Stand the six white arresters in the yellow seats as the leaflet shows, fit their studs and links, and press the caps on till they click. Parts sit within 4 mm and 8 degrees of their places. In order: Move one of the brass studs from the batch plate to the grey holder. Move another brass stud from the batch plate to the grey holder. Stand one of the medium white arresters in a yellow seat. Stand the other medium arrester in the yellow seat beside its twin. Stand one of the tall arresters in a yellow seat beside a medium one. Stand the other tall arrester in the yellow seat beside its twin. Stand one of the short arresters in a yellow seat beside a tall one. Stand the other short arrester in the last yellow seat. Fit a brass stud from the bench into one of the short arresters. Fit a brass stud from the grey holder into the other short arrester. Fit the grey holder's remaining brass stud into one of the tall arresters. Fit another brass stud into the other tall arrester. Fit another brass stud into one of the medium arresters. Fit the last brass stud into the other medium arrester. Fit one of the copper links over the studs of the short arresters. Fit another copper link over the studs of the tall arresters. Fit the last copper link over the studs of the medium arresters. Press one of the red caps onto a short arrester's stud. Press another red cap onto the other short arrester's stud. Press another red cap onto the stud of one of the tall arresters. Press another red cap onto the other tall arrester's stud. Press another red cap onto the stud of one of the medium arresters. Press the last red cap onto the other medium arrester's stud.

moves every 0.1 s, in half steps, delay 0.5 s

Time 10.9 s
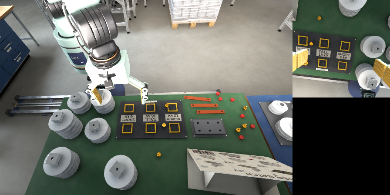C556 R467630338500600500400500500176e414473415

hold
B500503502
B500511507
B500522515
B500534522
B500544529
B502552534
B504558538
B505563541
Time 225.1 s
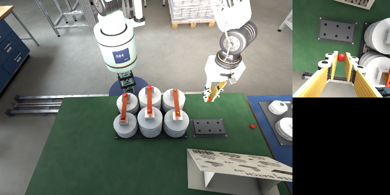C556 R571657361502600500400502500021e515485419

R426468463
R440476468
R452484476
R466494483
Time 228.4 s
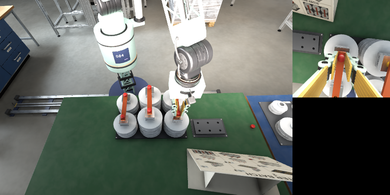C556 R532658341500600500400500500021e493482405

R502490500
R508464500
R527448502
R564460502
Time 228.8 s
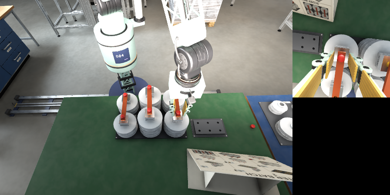C556 R532658341500600500400500500042e493482405

R595492501
R609520500
R609534502
R609542502
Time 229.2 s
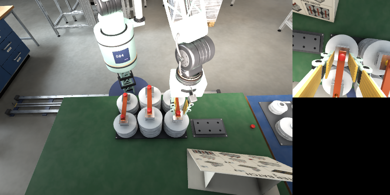C556 R533653341500600499400500500042e492481407

R607546501
R605546501
R607548501
R605548501
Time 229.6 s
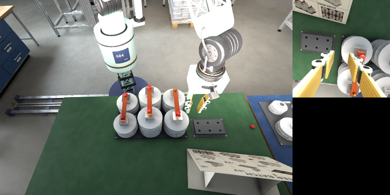C556 R552652342499600500400499500042e501483409

R605548501
R607548501
R607548501
R607548503
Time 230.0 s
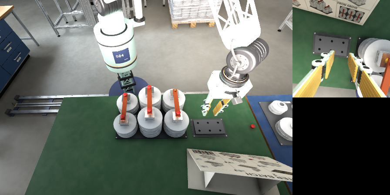C556 R574661342498600500400498500042e516495407

R605548501
R605548501
R605548501
R607548501
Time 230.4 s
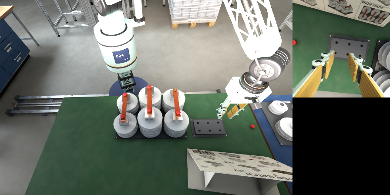C556 R595670342498600501400498500042e530510407

R605550501
R600550500
R590548500
R572544500
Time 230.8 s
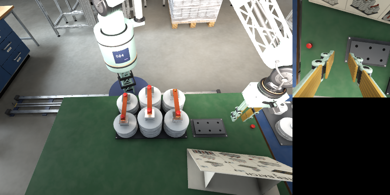C556 R617680343498600501400498500042e543528407

R553538500
R533528499
R516520498
R506510499
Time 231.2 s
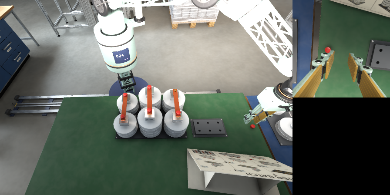C556 R638689343498600501400498500042e554551408

hold
hold
hold
R500524500
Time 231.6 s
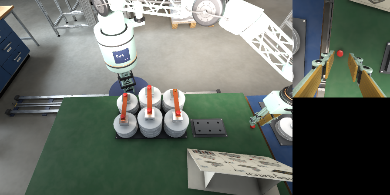C556 R647696343498600500400498500042e560568409

R502546500
R502554500
R502538500
R500516500
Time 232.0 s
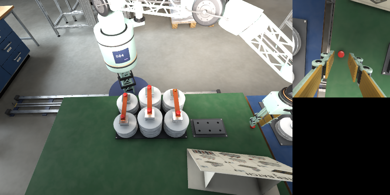C556 R648696343500600500400500500042e560568409

hold
hold
hold
R500502500500500500460
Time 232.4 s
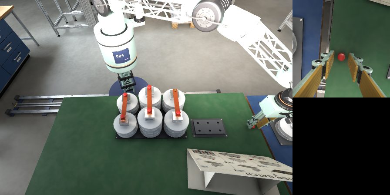C556 R648704343499600500400499500042e561574408

R500502500500500500460
R500500500500500500460
R500500500500500500464
hold
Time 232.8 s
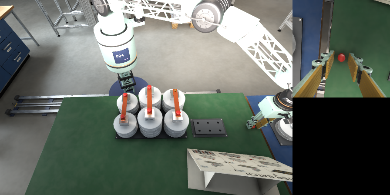C556 R648706343500600500400500500042e561575408

hold
R498494500
R497468503
R489436505
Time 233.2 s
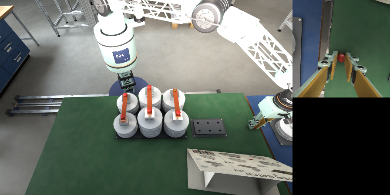C556 R648706343500600500400500500021e561575408

R473414508
R454410512
R434420519
R419430524
R408442527
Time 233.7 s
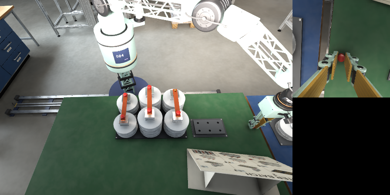C556 R648704343500600499400500500021e561572408

R400446528
R396452531
R394454532
R396454531
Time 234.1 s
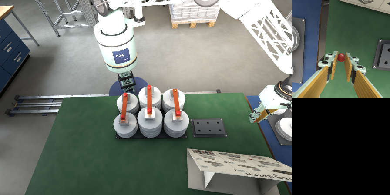C556 R639687346502600498400502500021e555547410

R396454529
R396456531
R396456529
R396454529
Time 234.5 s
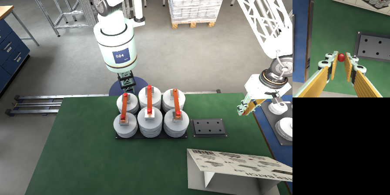C556 R619675352502600498400502500021e544521413

R398454529
R396454531
R398456531
R398456531
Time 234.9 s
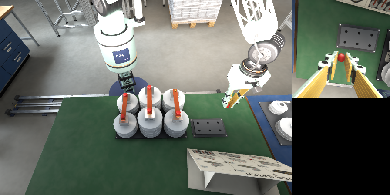C556 R598666358502600498400502500021e531501417

R398456529
R398456529
R399458526
R408462527
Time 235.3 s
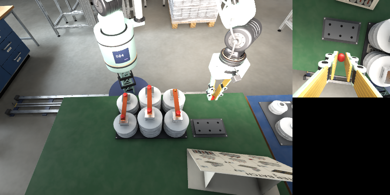C556 R576656365502600498400502500021e517485422

R419468524
R434478519
R446486514
R463496508
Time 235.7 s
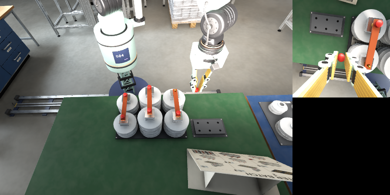C556 R555647371502600498400502500021e502471428

R479502505
R490506500
hold
hold
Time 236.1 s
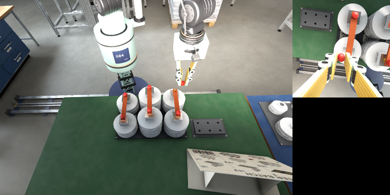C556 R537640376502600499400502500021e490462433

hold
R502524500
R500546500
R502558500
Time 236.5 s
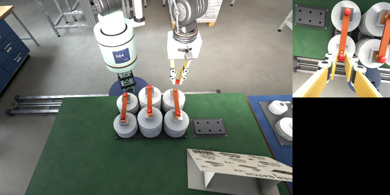C556 R532640378500600500400500500021e488461433

R500550500
R500542500
R500540500
R500540500
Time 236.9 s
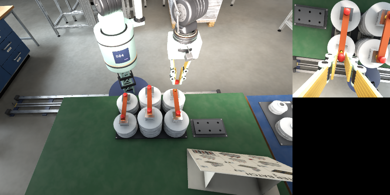C556 R532641378500600500400500500021e489461432

R500538500
R500530500
R500512500
R500504500
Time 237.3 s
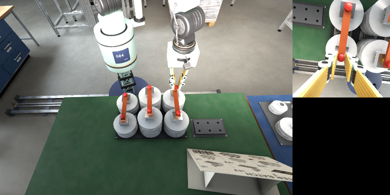C556 R532652378500600500400500500021e494467426

R500500500
R500498500
hold
hold
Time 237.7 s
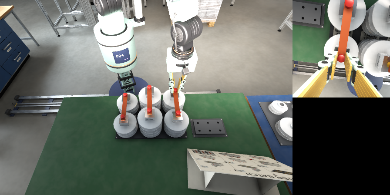C556 R532659378500600500400500500021e497471423

R500498500500500500521
hold
hold
hold
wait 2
